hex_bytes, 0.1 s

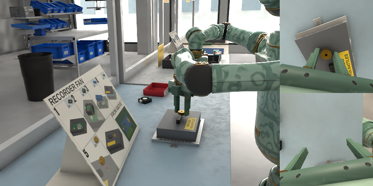R 250 345 1246, 1 100 -1, 95 -1 -30, 110. L 156 402 1015, 0 100 1, 65 1 -76, 40. Camera 1350, -1 30 95, 100 3 0

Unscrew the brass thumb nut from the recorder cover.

8008008008008008000008007FF8007F780AA8CA33
